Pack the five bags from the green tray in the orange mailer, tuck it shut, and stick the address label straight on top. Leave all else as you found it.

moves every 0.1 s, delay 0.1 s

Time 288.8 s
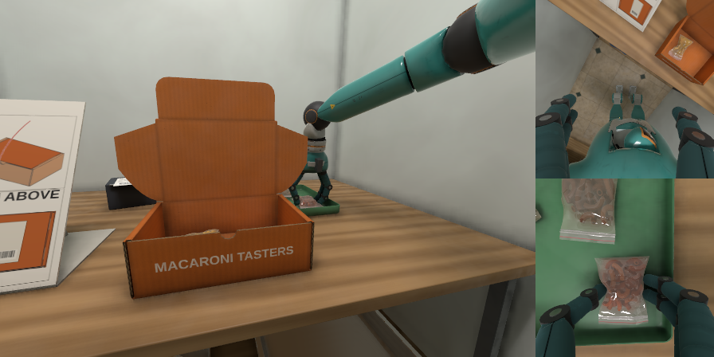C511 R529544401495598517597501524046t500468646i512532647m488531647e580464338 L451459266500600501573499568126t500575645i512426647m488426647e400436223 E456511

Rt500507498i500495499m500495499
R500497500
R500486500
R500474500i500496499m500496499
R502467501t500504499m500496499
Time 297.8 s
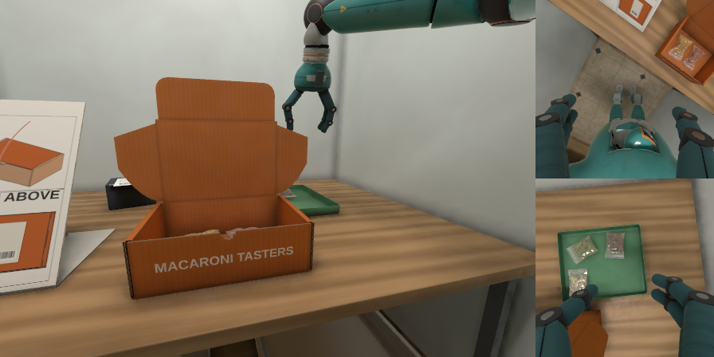C511 R525493399495595531598499519074t500454646i512545646m488545647e586451332 L451459266500600501573499568126t500575645i512426647m488426647e400436223 E456511

R484531541501501499500
R483532539
R483534537502500500500
R482535535
R484531529502500500500
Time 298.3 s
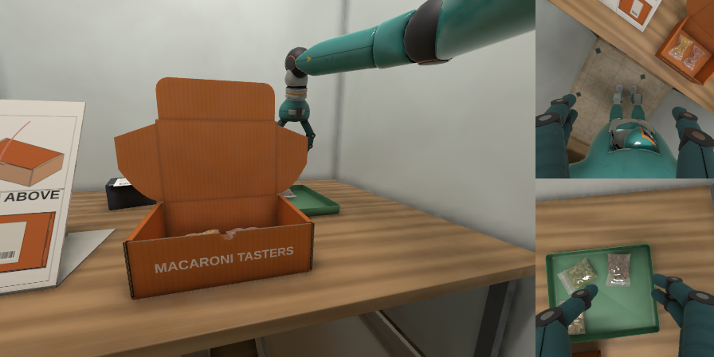C511 R516512423495595532598499518074t500454646i512545646m488545647e561463343 L451459266500600501573499568126t500575645i512426647m488426647e400436223 E456511

R486524521
R492514512
R496505504
R499501501501501500500
hold
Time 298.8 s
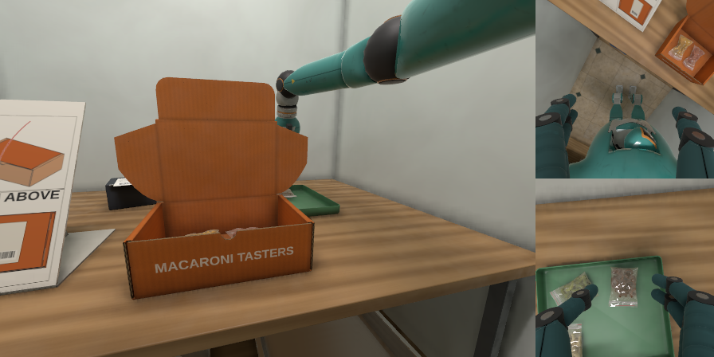C511 R513518429495594533598499518074t500454646i512545646m488545647e551467344 L451459266500600501573499568126t500575645i512426647m488426647e400436223 E456511

hold
R500509499
R500522499
R500533499500501500500
R499538499
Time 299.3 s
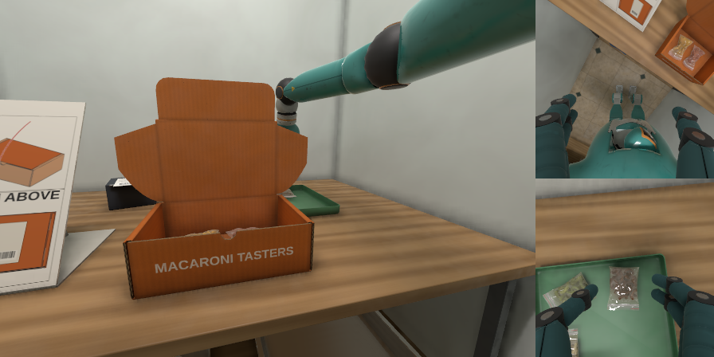C511 R513525429496594534599498517074t500454646i512545646m488545647e552469344 L451459266500600501573499568126t500575645i512426647m488426647e400436223 E456511

R499535499500501500500
R499528499
R500523499
R500522499
R500514500
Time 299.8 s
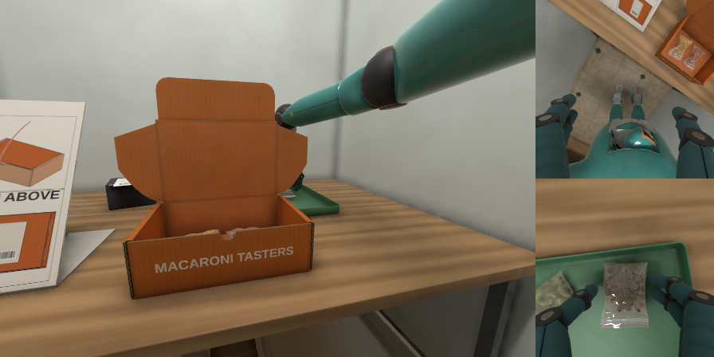C511 R512541429496594534599498515074t500454646i512545646m488545647e551477344 L451459266500600501573499568126t500575645i512426647m488426647e400436223 E456511

R501506500
hold
Rt500501500i500498500m500499500
Rt500510500i500490500m500490500
Rt500512500i500488500m500488500
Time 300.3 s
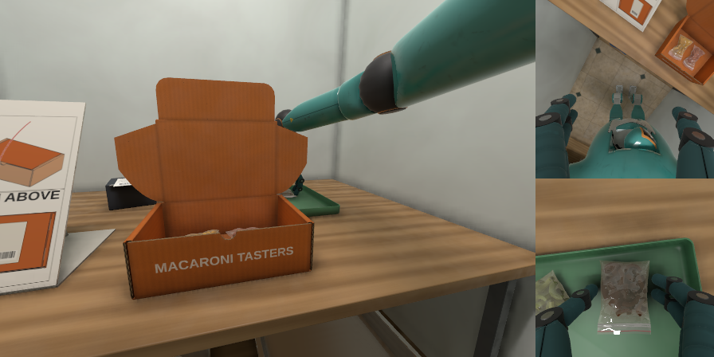C511 R513544429497594534599498515071t500456646i512543647m488544647e550479344 L451459266500600501573499568126t500575645i512426647m488426647e400436223 E456511

R499500500t500512500i500488500m500488500
Rt500512500i500488500m500488500
Rt500511500i500489500m500488500
Rt500502500i500498500m500498500
Rt500506498i500496499m500494499
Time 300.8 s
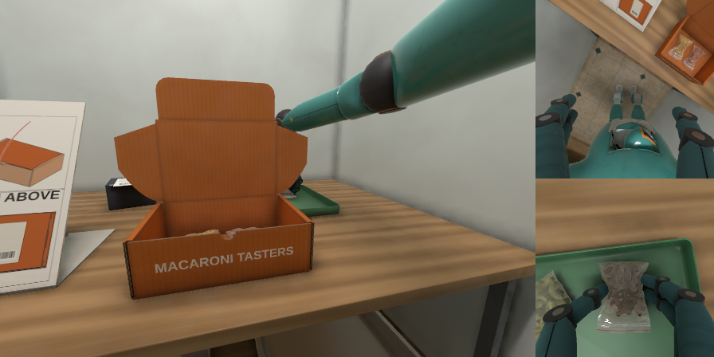C511 R512544429497594534599498515042t500471646i512529647m488531647e550479344 L451459266500600501573499568126t500575645i512426647m488426647e400436223 E456511

Rt500507498i500495499m500494499
R500492500m500493499
R500479501
R501468501t500503500
R503464499
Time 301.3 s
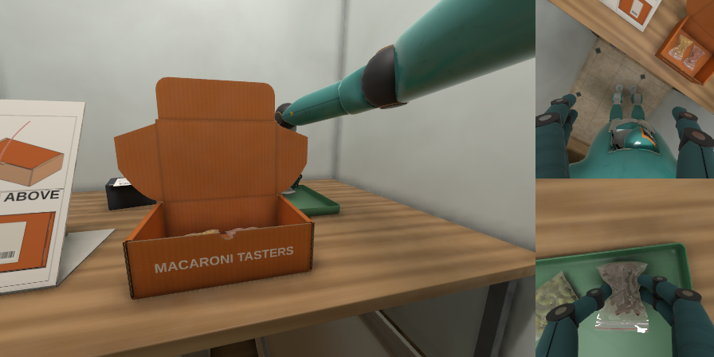C511 R512536429496594534599498515033t500476645i512525646m488527646e552475344 L451459266500600501573499568126t500575645i512426647m488426647e400436223 E456511

R507463496
R513464495i500498500
R515469494m500498500
R512476494i500498500
R507486496t500502500m500498500
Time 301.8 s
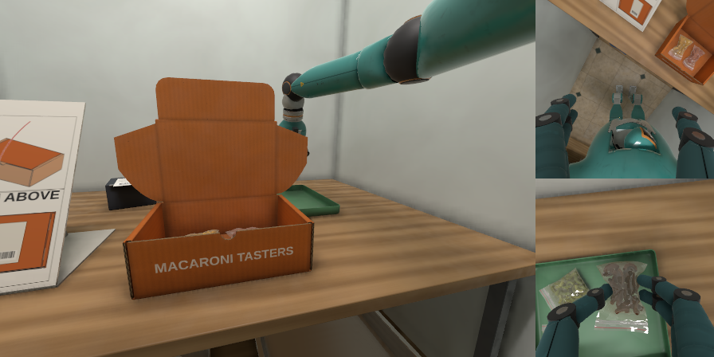C511 R518520426496594534599498516032t500476645i512524646m488526646e559467344 L451459266500600501573499568126t500575645i512426647m488426647e400436223 E456511

Ri500498500m500498500
hold
Rt500503499i500497499m500497499
hold
hold
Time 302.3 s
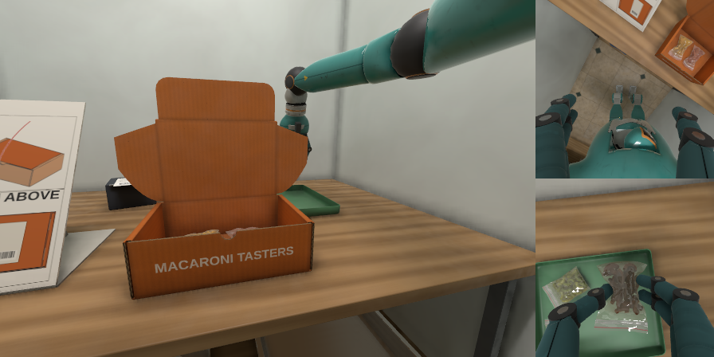C511 R519517425496594534599498516030t500477645i512523646m488524646e562465343 L451459266500600501573499568126t500575645i512426647m488426647e400436223 E456511

Ri500498500m500498500
hold
hold
R502492495
R504480486
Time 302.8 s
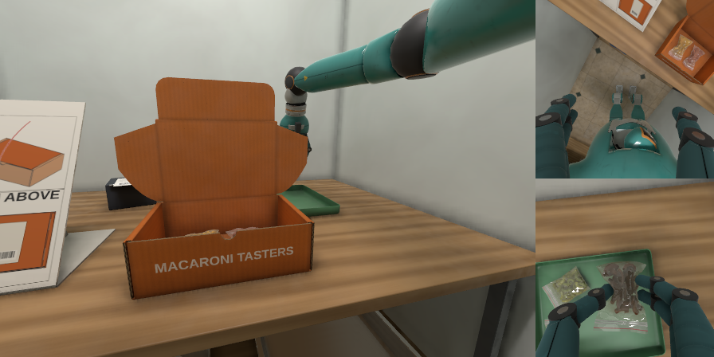C511 R519516425496594534599498516029t500477645i512522646m488524646e563465343 L451459266500600501573499568126t500575645i512426647m488426647e400436222 E456511

R506470476
R508464469500499501500
R509463464
R509465462500499500500
R509468460t500503500i500498500m500498500
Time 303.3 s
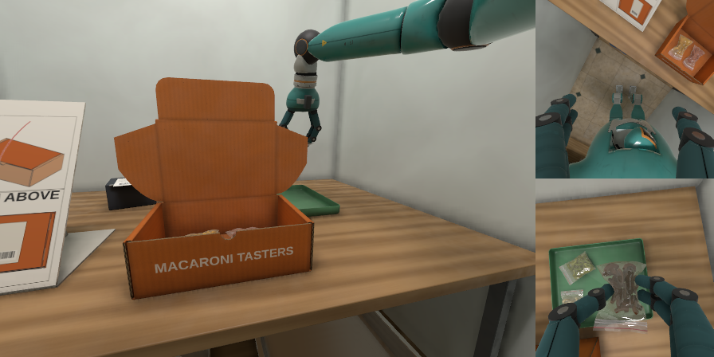C511 R524498407495594535599498517029t500477645i512522646m488524646e580454336 L451459266500600501573499568126t500575645i512426647m488426647e400436223 E456511

R509469458499499500500
R508471455t500504499i500497499m500497499
R506474454499499501500t500505499i500496499m500496499
R505477453m500496499
R504480452
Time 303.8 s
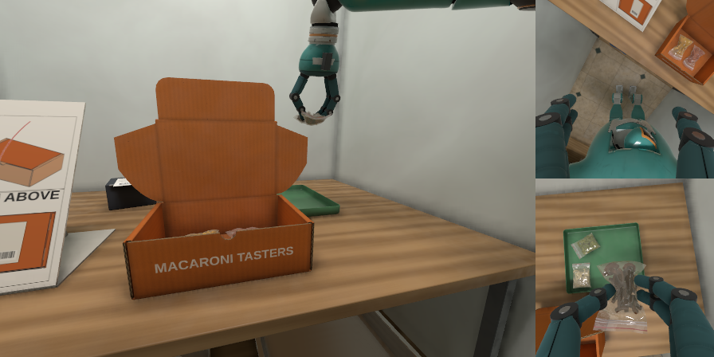C511 R528484385495594535598499518024t500480645i512521646m488522646e591448328 L451459266500600501573499568126t500575645i512426647m488426647e400436223 E456511

R500484450498499500500t500503499i500497499m500496499
R497487449498499501500t500503499i500497499
R492493449
R487498450498499501500
R480505453
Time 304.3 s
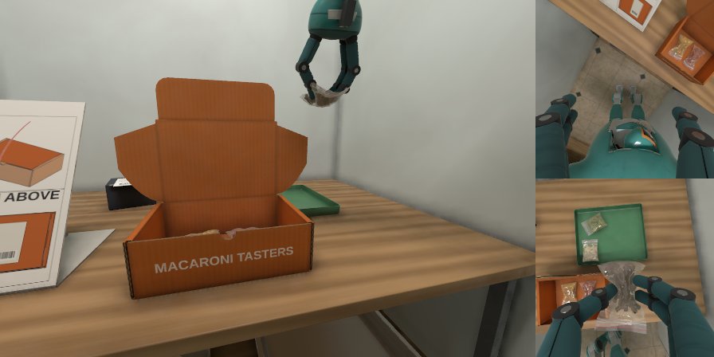C511 R526478355493594534598500520021t500482644i512519646m488520646e599443319 L451459266500600501573499568126t500575645i512426647m488426647e400436223 E456511

R474512456
R468518463499499500500i500498500m500498500
R464523470t500502500e466507527
R461527477499499501500t500501500i500499500m500499500e461508527
R459528482500498501500
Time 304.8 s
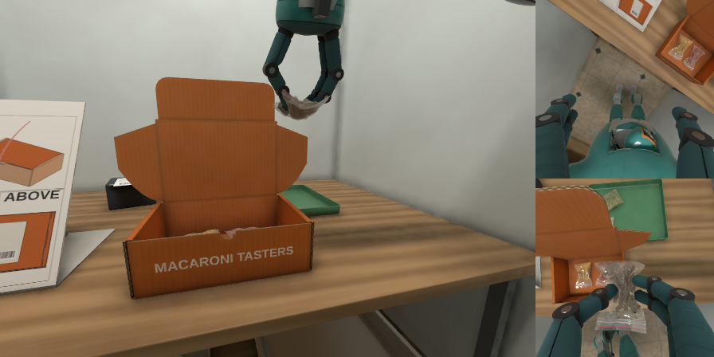C511 R510487337493594533598500521020t500482644i512518646m488520646e589445329 L451459266500600501573500568126t500575645i512426647m488426647e400436223 E456511

R459531488
R458532493
R458532496
R458532498500499501500
R462533501
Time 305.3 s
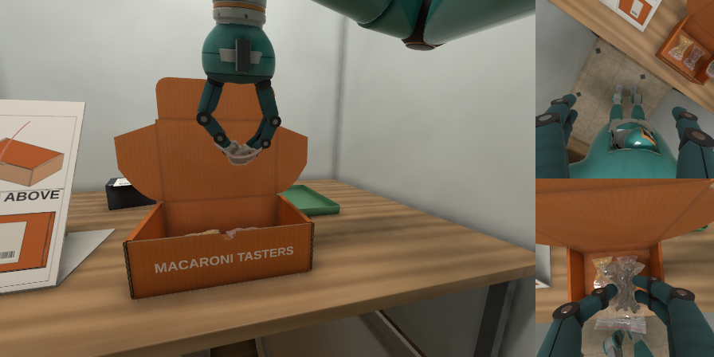C511 R487504332492594532598500522020t500482645i512518646m488520646e563455341 L451459266500600501573500568126t500575645i512426647m488426647e400436223 E456511

R468534503501499501500t500502500m500498500
R477534504i500498500e480517503
R486535505t500503499
R494535506t500504498i500497499m500497499
R498535506t500504499i500497499
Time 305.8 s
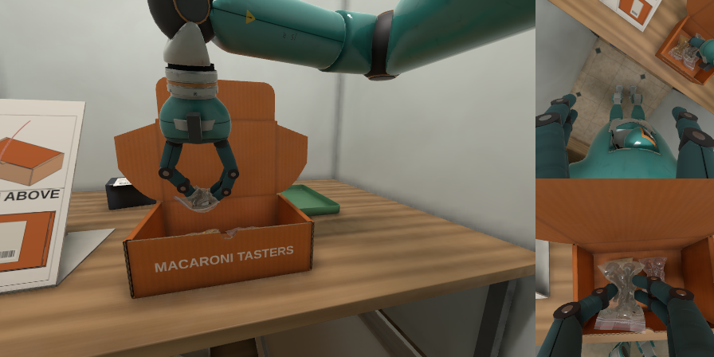C511 R474525335491594533597501523019t500483645i512518646m488520646e547468344 L451459266500600501573499568126t500575645i512426647m488426647e400436223 E456511

R499533506t500501500i500498500m500498500
R499529505t500501500i500499500
R499519503
R500508501
Ri500498500
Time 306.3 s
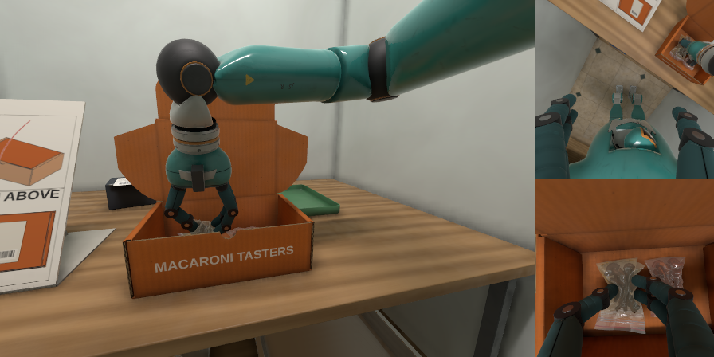C511 R473537337491594533597501523019t500483645i512517646m488519647e547474344 L451459266500600501573499568126t500575645i512426647m488426647e400436223 E456511

hold
hold
Ri500499500
Rt500501500
Re498489500
R499500500m500499500e496478500
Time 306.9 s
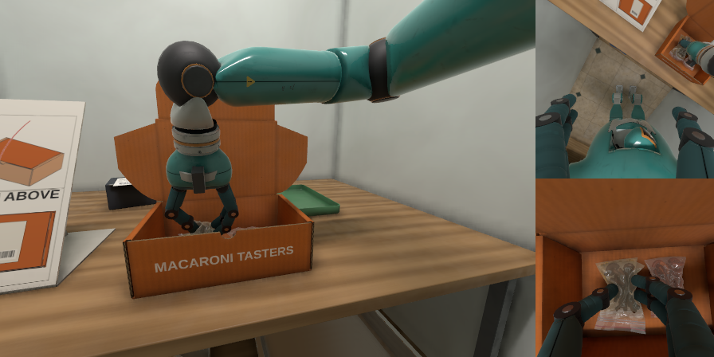C511 R473537337491594533597501523018t500483645i512517647m488519647e548474344 L451459266500600501573499568126t500575645i512426647m488426647e400436223 E456511

Rt500501500e496475500
Ri500500499e495475499
Re494475498
Rt500501500e494475497
Ri500500501e492476496
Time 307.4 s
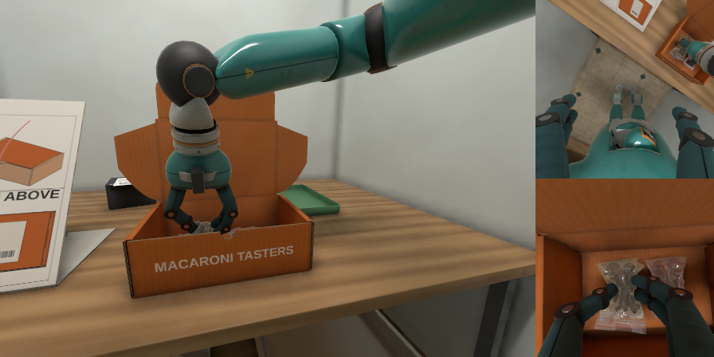C511 R473537337491594533597501523020t500482645i512517646m488520647e544459344 L451459266500600501573499568126t500575645i512426647m488426647e400436223 E456511

Re493477496
R501500500t500501500e492479495
Ri500499500e492476494
Re489476493
Re492484495
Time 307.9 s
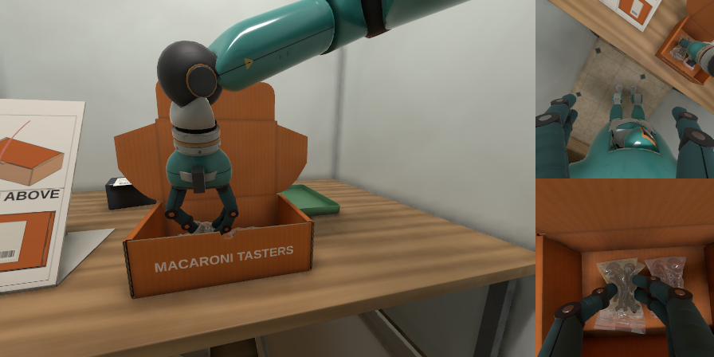C511 R473537337491594533597501523020t500482646i512518647m488520647e539446340 L451459266500600501573499568126t500575645i512426647m488426647e400436223 E456511

R500500501
R500500501
hold
hold
hold
hold
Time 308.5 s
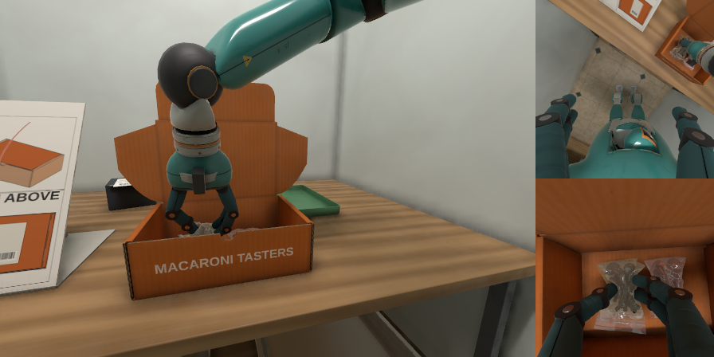C511 R473538337491594533597501523020t500482646i512518647m488520647e539445340 L451459266500600501573499568126t500575645i512426647m488426647e400436222 E456511

hold
L500500500500511500500t500494500i500506500m500506500e501496498
R500498500t500496500i500504500m500503500 L500500500500524500500t500488500i500512500m500512500e500491492
R500485498t500489500i500511500m500510500e503490497 L500500500500536500500t500488500i500512500m500512500e501483486
R501471496t500497500i500503500m500501500e508482495 L501499500500544500500t500490500i500511500m500511500e503478483
R504460494t500491500i500509500m500508500e514479493 L501499499500544500500t500493500i500511500m500511500e504478483
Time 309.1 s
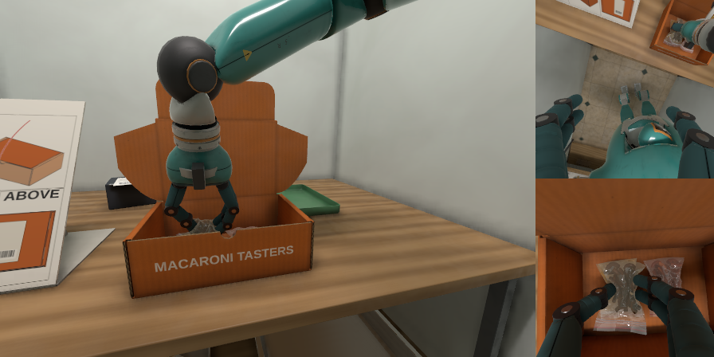C511 R473533337491594533597501523031t500476646i512523647m488524647e541441339 L451459266500600501594500533108t500564646i512438647m488438647e401429217 E456511

R509455491500502499500t500486499i500514499m500513499 L498501499501538500500t500494500i500511500m500511500e503481481
R513454488499508499500t500479500i500521500m500521500 L489504495502527499500t500495500i500511500m500511500e496490477
R518457485499514499500 L479508489502518499500t500494500i500511500m500511500e486505476
R521459483499517500500t500490500i500510500m500510500 L470511485503515498500t500493500i500511500m500511500e479516472
R524461481499518500500 L465512484504516498500t500492500i500511500m500511500e477521467
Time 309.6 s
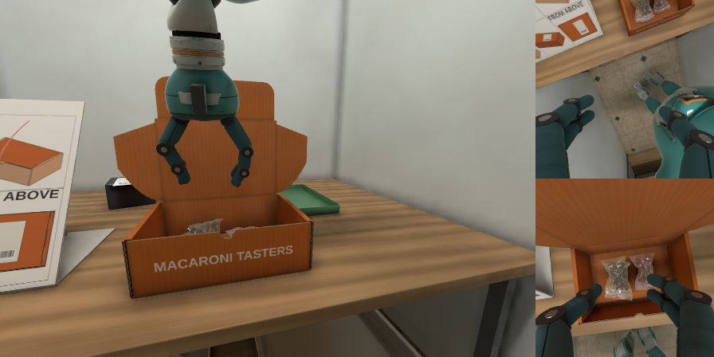C511 R479511331495594533599501512067t500458646i512541647m488541647e548432335 L446461264501600502598500481087t500556646i512452647m488452647e399425208 E456511

R525462481498518499500 L463514483504517498500t500491500i500512500m500512500e479523465
R526461481498518499500 L463514482504518498500t500491500i500512500m500512500e482523464
R525462481499517499500 L464513482503518498500t500491500i500512500m500512500e486520463
R523464483499517499500 L464513483503518499500t500492500i500506500m500506500
R519470486498514499500 L464514483504518499500t500489500i500506500m500506500
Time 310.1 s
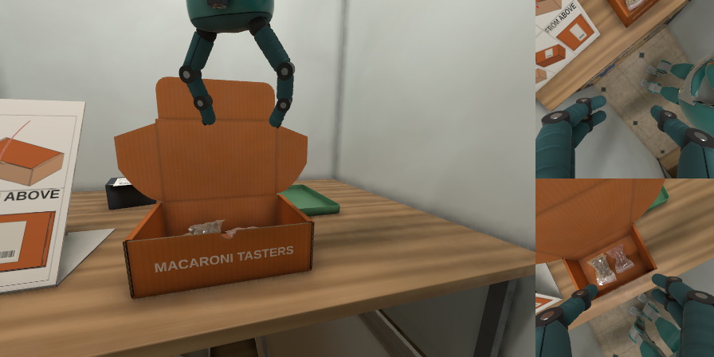C511 R495488319507595530597501476074t500454646i512545647m488545647e560423329 L424469254508599509585498448055t500542646i512470647m488470647e387439185 E456511

R514478490499510500500e507500498 L466513484504517498500t500488500i500504500m500504500
R507489495e502503501 L472510487503514499500t500488500
R502498499500502499500 L479507491502510499500t500494498i500507498m500507498
R500500500 L489504495t500496500i500501500m500501500
Lt500498500
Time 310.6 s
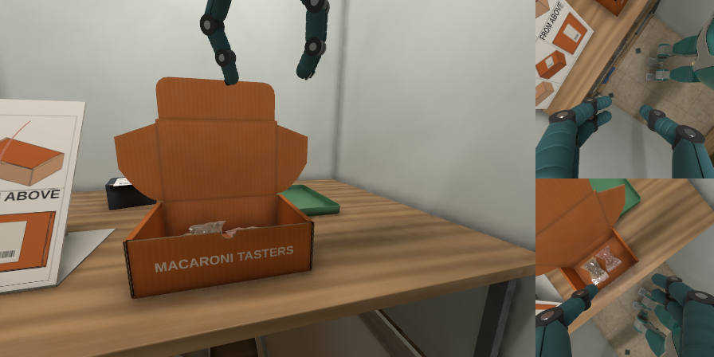C511 R500480316511595528593500464074t500454646i512545647m488545647e562423328 L409474247513598512569500428034t500528645i512476646m488476646e386445172 E456511

L500500500
Lt500499500i500499500m500499500
hold
B501497500
B502491500
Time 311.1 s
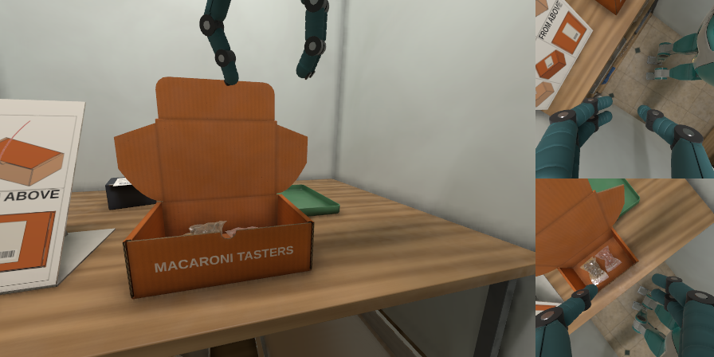C511 R500480316511595528593500464074t500454646i512545647m488545647e562422328 L409474247513598512569500428034t500526646i512475647m488475647e386445172 E456511

B504484500
B505477500
B506473500
B507469500
L500500500500501500500 B507467500
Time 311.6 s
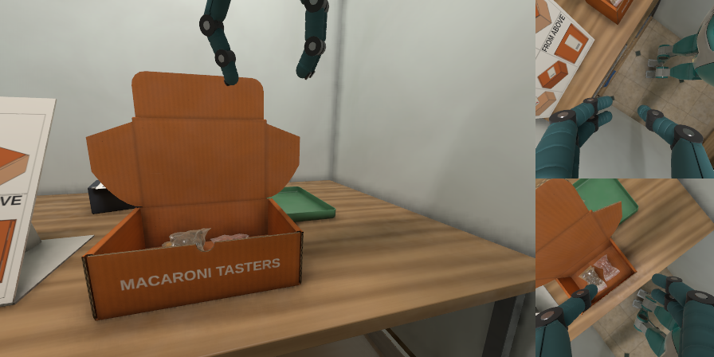C511 R500480316511595528593500464074t500454646i512545647m488545647e562422329 L409474247513598512569500428034t500526646i512475647m488475647e386445172 E456511

B508467500
B508467500
L500500500 B507469500
B506472500
B505476500
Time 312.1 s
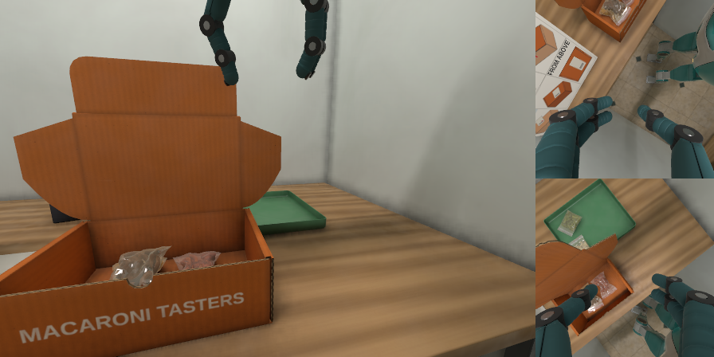C511 R500480316511595528593500464074t500454646i512545647m488545647e562422328 L409474247513598512569500427034t500526646i512475647m488475647e386445172 E456511

B504481500
B503487500
hold
hold
R499499498500500500500
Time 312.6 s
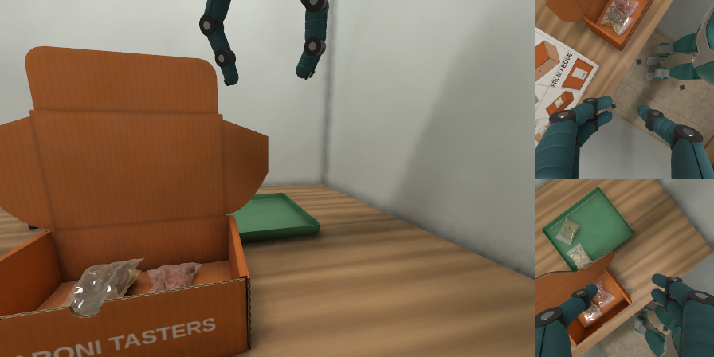C511 R500480316511596528593500464074t500454646i512545647m488545647e562422328 L409474247513598512569500427034t500526646i512475647m488475647e386445172 E456511

hold
hold
R508498505500505501500
R514495510501511502500
R512496524501514503500
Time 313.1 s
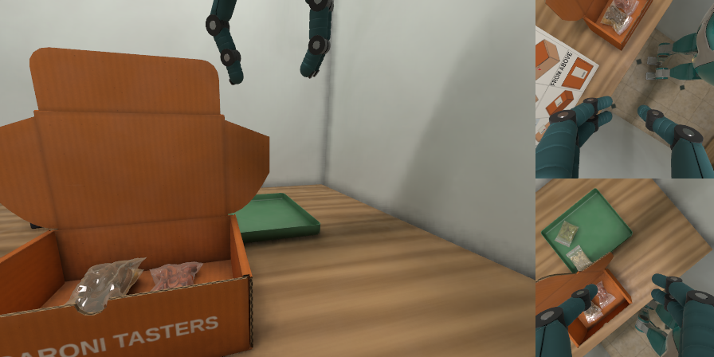C511 R503479318511596527590501457074t500454646i512545647m488545647e566424328 L409474247513598512569500427034t500526646i512475647m488475647e386445172 E456511

R506498538500515504500
R498504547499513503500
R490508549499510502500
R483512549499508501500e487503506
R479514548499506501500
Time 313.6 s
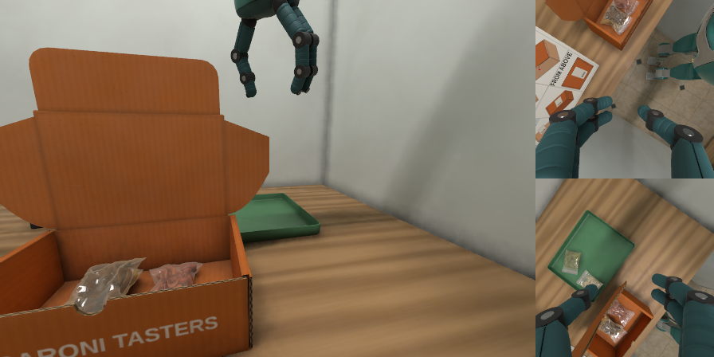C511 R500482342512597522578504438074t500454646i512545647m488545647e567430331 L409474247513598512569500427034t500526646i512475647m488475647e386445172 E456511

R477517546499504501500
R475520543498504501500
R473522541498503501500
R471524539498503501500e464508507
R470527537499503501500e462510506
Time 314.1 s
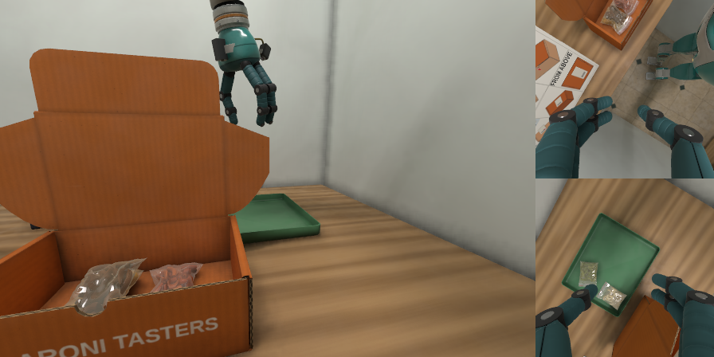C511 R489491363513598517573502432074t500454646i512545647m488545647e555433335 L409475247513598512569500427034t500526646i512475647m488475647e386445172 E456511

R470529535499503502500e461515506
R469531532498502502500
R468534529497502502500
R467534525498503502500
R469535521498503502500
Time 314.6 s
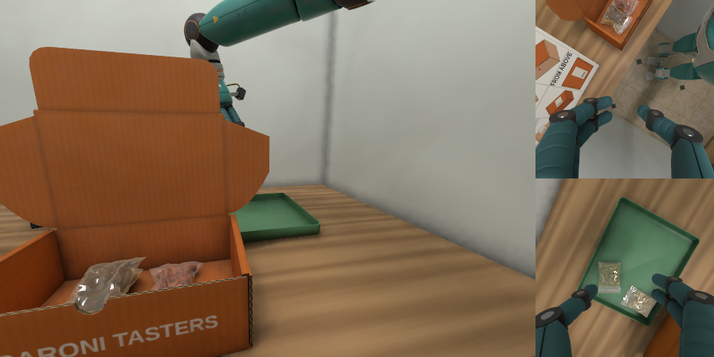C511 R471509383511599511568500427074t500454646i512545647m488545647e527445338 L409474247513598512569500427034t500526646i512475647m488475647e386445172 E456511

R474530516498502502500
R481523511499501501500
R490512505500501501500
hold
hold
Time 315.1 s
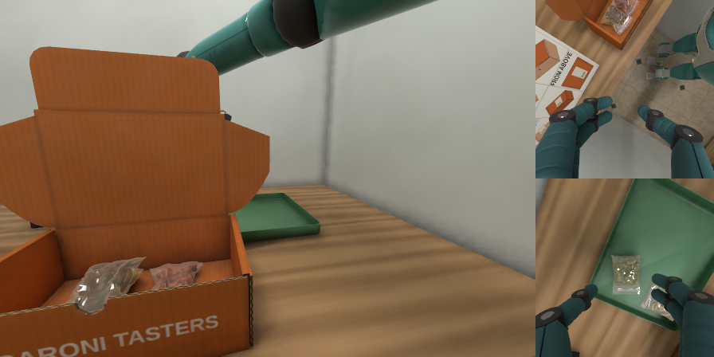C511 R462519388510599508566500425074t500454646i512545647m488545647e514456336 L409474247513598512569500427034t500526646i512475647m488475647e386445172 E456511

hold
R500513500500501500500
R500527499500502500500
R501536499500503500500
R501537499500504500500
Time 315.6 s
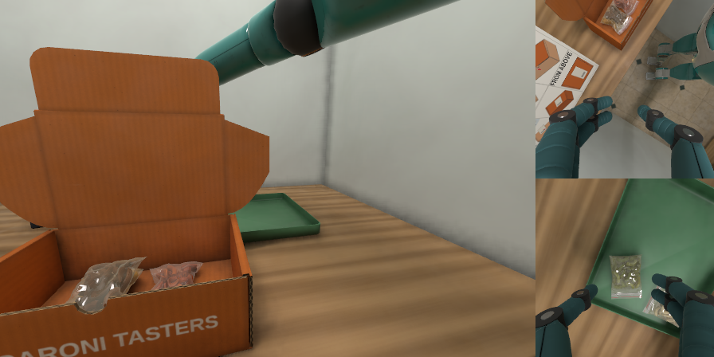C511 R462527388510599508564500423074t500454646i512545647m488545647e514459336 L409474247513598512569500427034t500526646i512475647m488475647e386445172 E456511

R501533499
R500526499
R500522499
R500520499
R500512500
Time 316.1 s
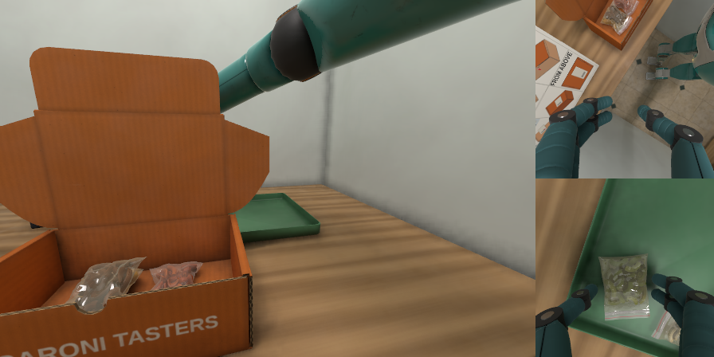C511 R463542387510599508562500421074t500454646i512545647m488545647e513468337 L409474247513598512569500427034t500526646i512475647m488475647e386445172 E456511

hold
hold
Rt500504500i500496500m500496500
Rt500512500i500489500m500488500
Ri500489500
Rt500511500i500488500m500488500
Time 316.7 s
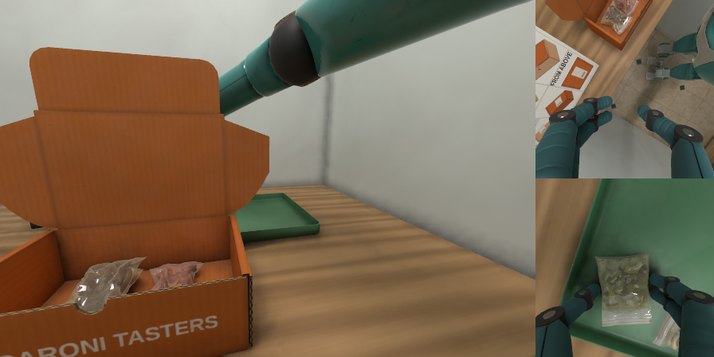C511 R463544387510599507562499422063t500460646i512539647m488541647e512469337 L409474247513598512569500427034t500526646i512475647m488475647e386445172 E456511

Rt500512500i500488500m500488500
Rt500511500i500489500m500488500
Rt500506499i500494499m500489500
Rt500505499i500495499m500495500
Rm500495499
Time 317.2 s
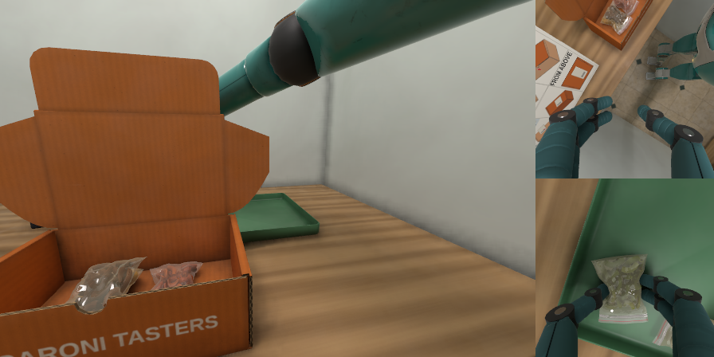C511 R463544387510599507562499422039t500472646i512527647m488528647e512469337 L409474247513598512569500427034t500526646i512475647m488475647e386445172 E456511

Rt500505499i500496499m500498499
R500499501t500507498i500495499m500496499
R500489501i500495499
R500476501
R501467499t500502500m500498500
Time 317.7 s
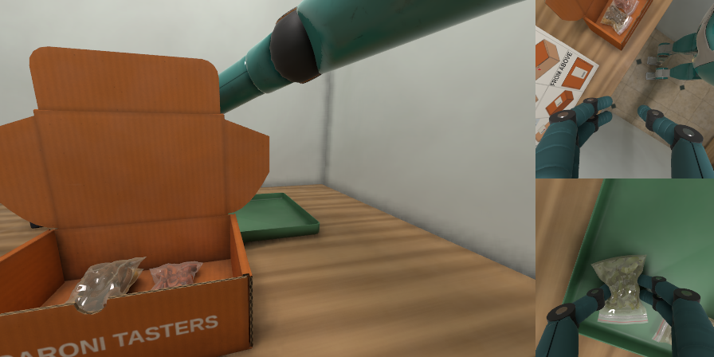C511 R463541388510599508562500422032t500476645i512524646m488526646e513468337 L409474247513598512569500427034t500526646i512475647m488475647e386445172 E456511

R502464498i500498500
R506463498
R509464497t500502500
R509470496e513477501
R508478496i500498500m500498500
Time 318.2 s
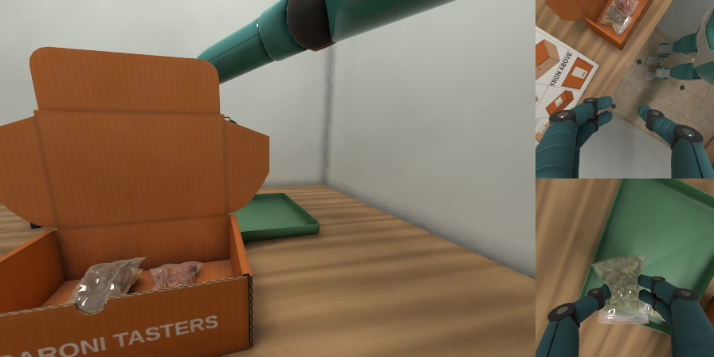C511 R466521386510599508562500422031t500476645i512523647m488526646e519456338 L409474247513598512569500427034t500526646i512475647m488475647e386445172 E456511

R504488498t500503500
Rt500503499i500497499
hold
Rt500503499i500497499m500498499
hold
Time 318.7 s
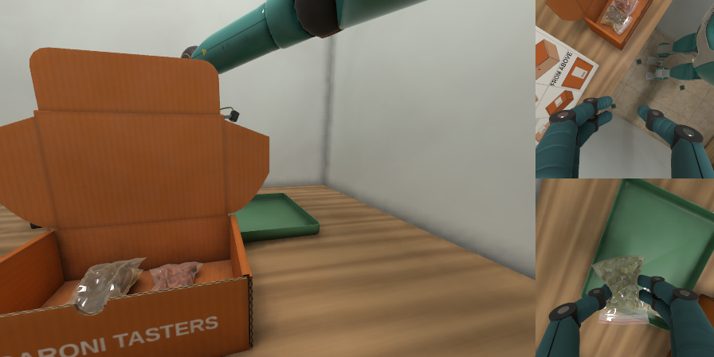C511 R467517385510599508562500422029t500478645i512522646m488525646e522452338 L409474247513598512569500427034t500526646i512475647m488475647e386445172 E456511

hold
R500501499m500498500
hold
hold
hold
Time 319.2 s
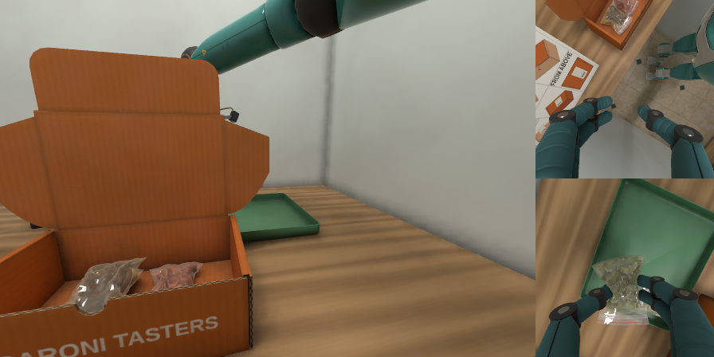C511 R467518385510599508562500422028t500478645i512522646m488524646e522452338 L409474247513598512569500427034t500526646i512475647m488475647e386445172 E456511

hold
R509487497502498500500
R519474493505495500500
R526463488506493501500
R529461483505492501500
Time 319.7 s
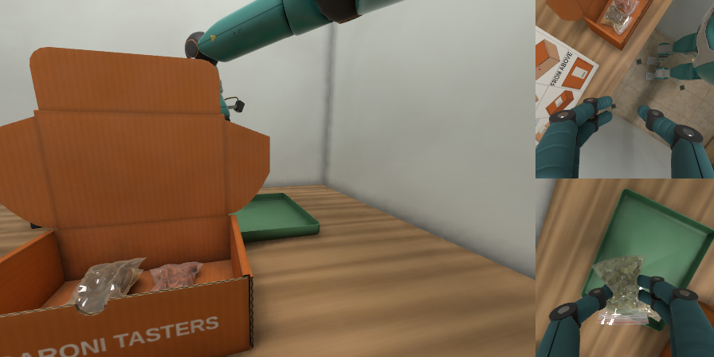C511 R473510383509599513566504425028t500478645i512522646m488524646e529446339 L409474247513598512569500427034t500526646i512475647m488475647e386445172 E456511

R530460479504492500500
R529462475504492499500
R528464470503492498500t500503500i500497500
R527467466502492498500t500503499m500498499e535485490
R525471462501491497500t500504499i500496499m500497499
